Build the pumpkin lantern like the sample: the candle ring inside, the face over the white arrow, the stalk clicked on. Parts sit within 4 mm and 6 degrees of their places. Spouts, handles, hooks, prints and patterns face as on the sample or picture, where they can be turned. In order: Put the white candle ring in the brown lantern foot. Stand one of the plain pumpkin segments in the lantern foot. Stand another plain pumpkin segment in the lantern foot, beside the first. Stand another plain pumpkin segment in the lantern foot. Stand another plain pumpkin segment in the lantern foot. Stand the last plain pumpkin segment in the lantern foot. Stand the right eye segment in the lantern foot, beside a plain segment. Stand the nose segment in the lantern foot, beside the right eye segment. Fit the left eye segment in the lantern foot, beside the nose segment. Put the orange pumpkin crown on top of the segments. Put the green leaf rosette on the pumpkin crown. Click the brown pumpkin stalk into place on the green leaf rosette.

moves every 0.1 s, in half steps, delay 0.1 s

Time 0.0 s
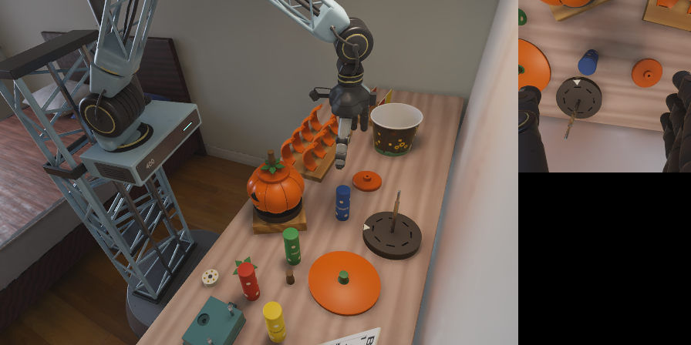C539 R549633443499600500541501591152t500408676i530590678m500590678r470590678e456496451

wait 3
Re506492499
R500502500e511486499
Re514484497
Re514484497
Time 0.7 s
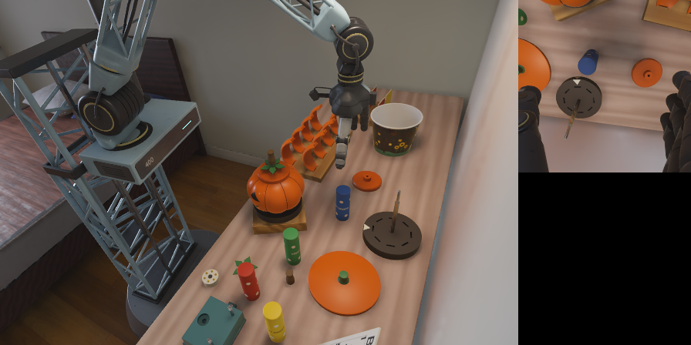C539 R550633443499600500541501591152t500408676i530590678m500590678r470590678e457494451

Re514480497
Re517478497
Re519476496
Re520476495
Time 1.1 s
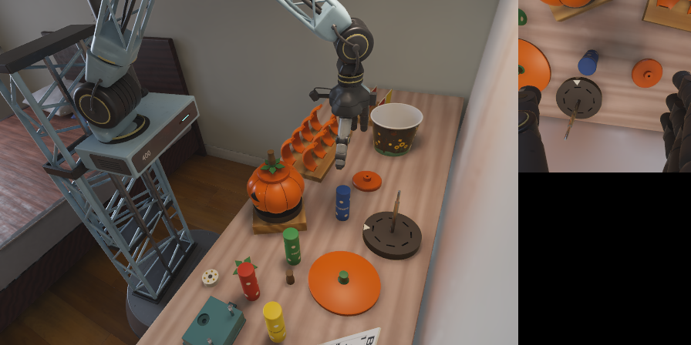C539 R549634443499600500541501591152t500408676i530590678m500590678r470590678e461490450

Re520476495
Re521476497
Re521476497
Re521476497
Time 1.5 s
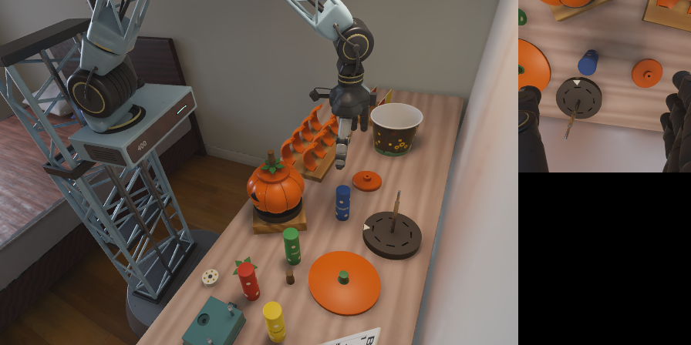C539 R549634443499600500541501591152t500408676i530590678m500590678r470590678e465485449

Re521478497
Re520478495
Re520478495
R500498500e518480499
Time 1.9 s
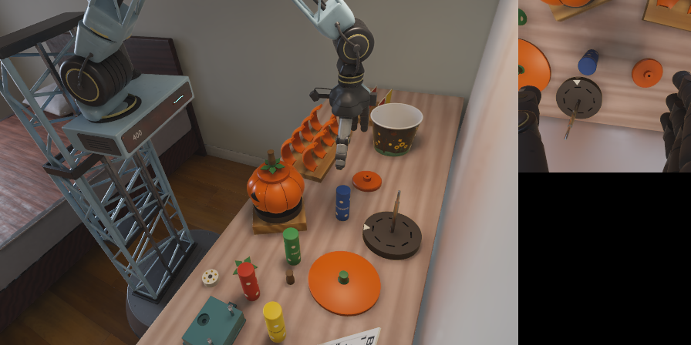C539 R549634443499600500541501591152t500408676i530590678m500590678r470590678e470481448

Re513484499
Re511488499
hold
R500498500e504492500
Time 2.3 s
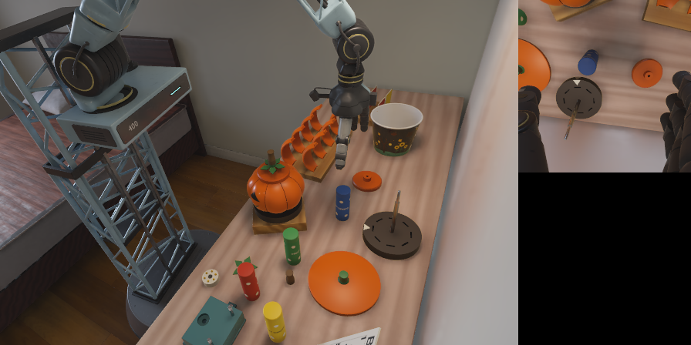C539 R549634443499600499541501591152t500408676i530590678m500590678r470590678e473477448

hold
hold
hold
hold
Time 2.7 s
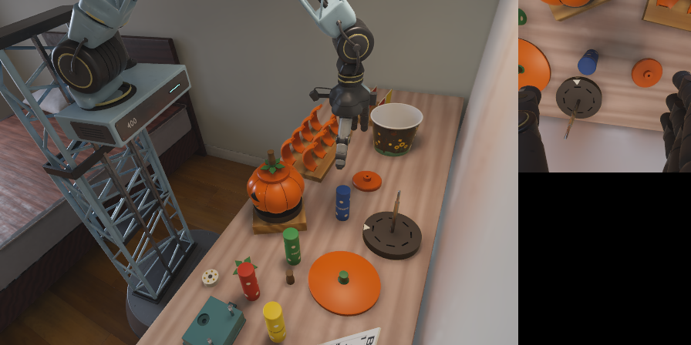C539 R549634443499600499541501591152t500408676i530590678m500590678r470590678e474477448

R497498499
R495498496 B501500502
R494498497500502500500 B503500504
R491500496 B505500507
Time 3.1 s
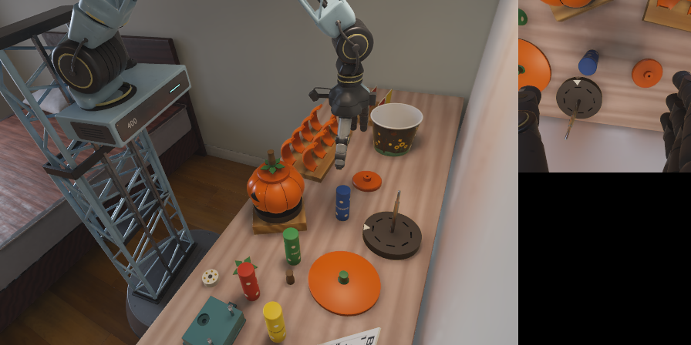C539 R549633443499600499541501591152t500408676i530590678m500590678r470590678e474476448

R485500494500502500500 B507500509
R481498490500502500500 B508500512
R477498487500504500500 B510500515
R474500482500504500500 B511500517
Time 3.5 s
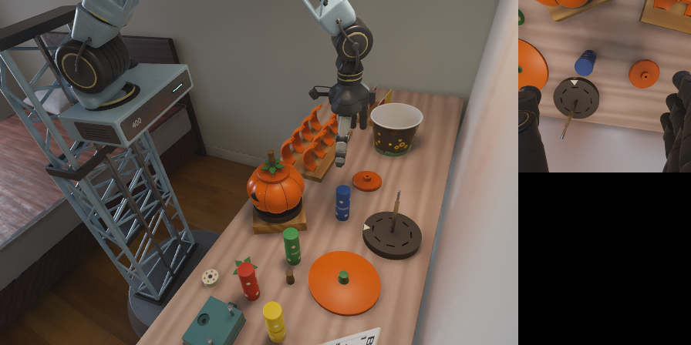C539 R550633445500600500540501592152t500408676i530590678m500590678r470590678e475475449

R472500476500504500500 B513500518
R467500470500506500500 B514500520
R464500467500508500500 B515500522
R462500467501508502500 B516500523
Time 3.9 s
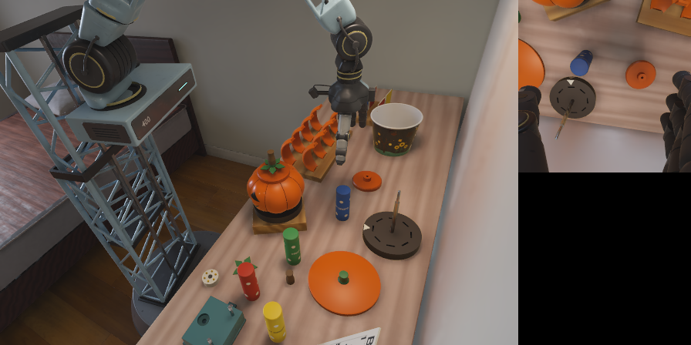C539 R550633447500600500538500592152t500408676i530590678m500590678r470590678e479472450

R461500463500508500500 B517500523
R460500458500508500500 B517500524
R460500456500508500500 B516500524
R462498457500508500500 B516500524
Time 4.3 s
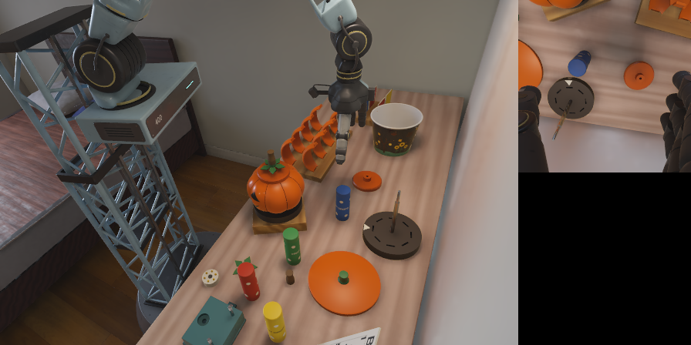C539 R550634448500600500537500593152t500408676i530590678m500590678r470590678e483470450

R461500457499510503500 B516500523
R461500456499510503500 B516500523
R465500457500510500500 B515500521
R468498458500508500500 B513500520
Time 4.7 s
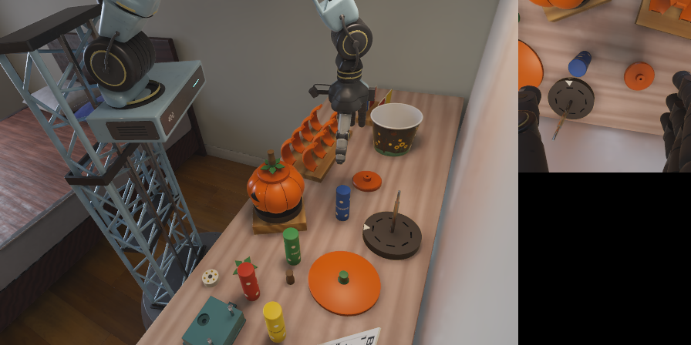C539 R550634448499600499538501593152t500408676i530590678m500590678r470590678e487467451

R469500459500508500500 B512500518
R471500462500508500500 B511500515
R476500463500508500500 B510500513
R481498466500506500500 B508500511
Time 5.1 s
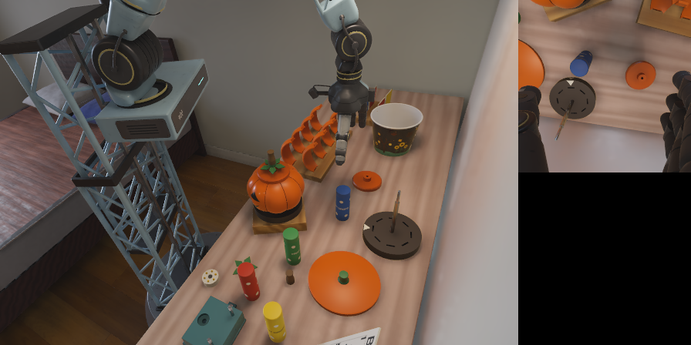C539 R550634447500600500539500592152t500408676i530590678m500590678r470590678e490465451

R483498473500504500500 B506500508
R489500478500504500500 B504500505
R494500483
R496500484498502502500
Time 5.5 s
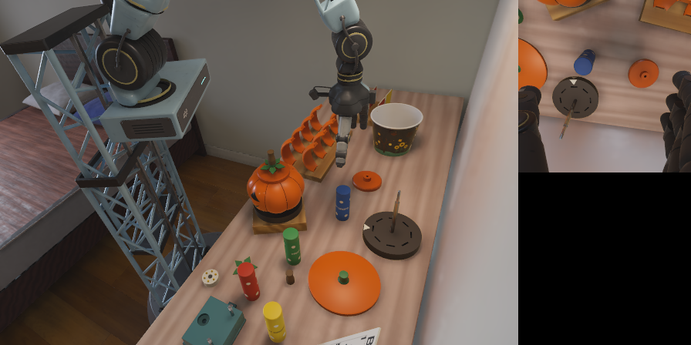C539 R550633444500600500540500592152t500408676i530590678m500590678r470590678e491464449

R497500488498502502500
R498500492500502500500
hold
hold
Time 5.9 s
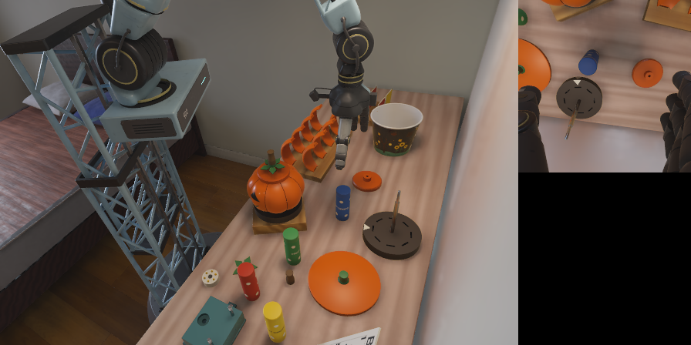C539 R549634442499600500541501591152t500408676i530590678m500590678r470590678e491464449

hold
Rt500501500i500498500m500498500r500498500
Rt500492495i500499499m500499499r500499499
Rt500505502i500490503m500485505r500485505
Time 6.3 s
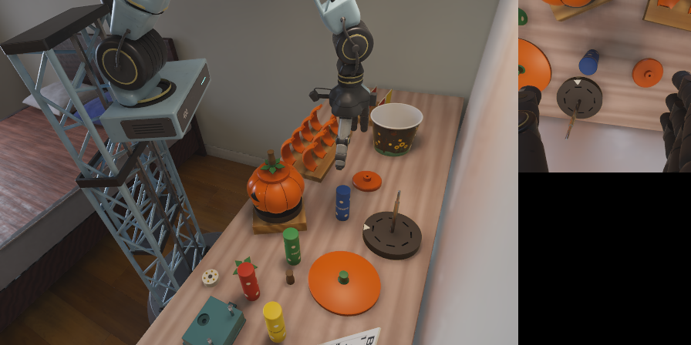C539 R549634442499600500541501591152t500408676i530589678m500589678r470589678e491464448

Rt500508503i500489503m500485504r500485504
Ri500488503m500485504r500485504
Rt500507502i500492501m500488502r500485503
Rt500506502i500493501m500490502r500485503
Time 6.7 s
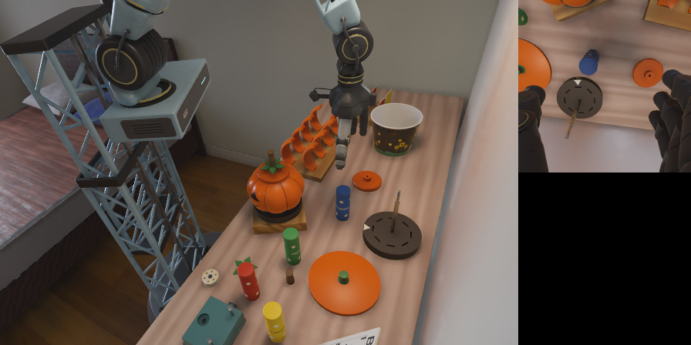C539 R549634442499600500541501591137t500413678i530577681m500573682r470573682e491464448

Rt500505502i500493501m500491501r500485502
Rt500506501i500494500m500493500r500485501
Ri500495500m500495500r500485501
Rt500505500i500495499m500495499r500485500
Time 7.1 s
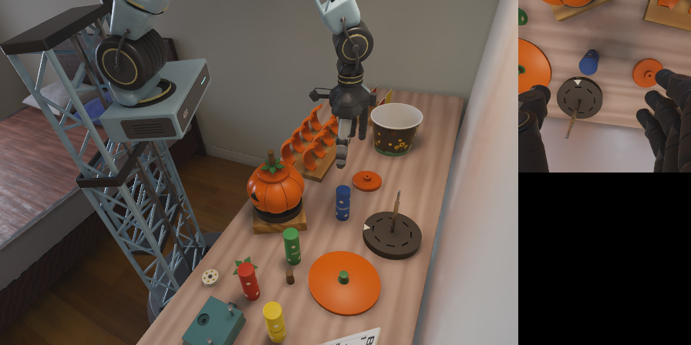C539 R549633442499600500541501591120t500420680i530569682m500563684r470555685e491464448

Rt500506501i500495500m500495500r500485500
Rt500507501i500495500m500495499r500485499
R498500498t500508500i500495499m500495499r500485498
R493500495500498502500t500508500i500495499r500485498
